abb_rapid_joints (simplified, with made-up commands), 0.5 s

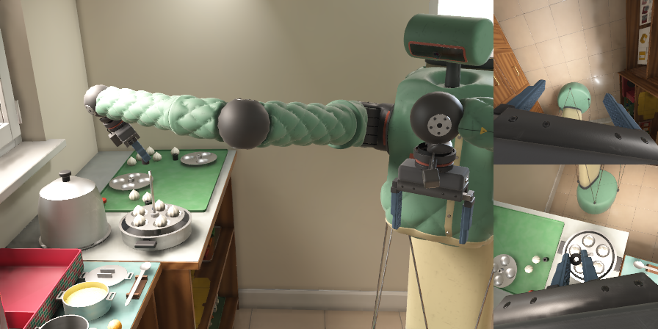R joints 106 4 90 95 -132 -101 -66, 472 -756 247, -41 29 -87, 57 82 0, 20. L joints 112 42 -91 110 110 -97 69, 685 132 323, 0 0 -100, 0 -100 0, 110. Torso joints 528. Base. Camera 1647 388 830, -77 -52 -36, -54 84 -5
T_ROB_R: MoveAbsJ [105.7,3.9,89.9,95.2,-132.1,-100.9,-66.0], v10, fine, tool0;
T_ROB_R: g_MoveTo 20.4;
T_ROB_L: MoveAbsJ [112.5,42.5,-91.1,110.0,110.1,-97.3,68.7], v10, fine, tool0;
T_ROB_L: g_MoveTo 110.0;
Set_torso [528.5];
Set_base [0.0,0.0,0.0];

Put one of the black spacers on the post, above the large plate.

T_ROB_R: MoveAbsJ [105.1,1.0,90.2,96.9,-131.3,-101.6,-64.9], v80, fine, tool0;
T_ROB_R: g_MoveTo 0.0;
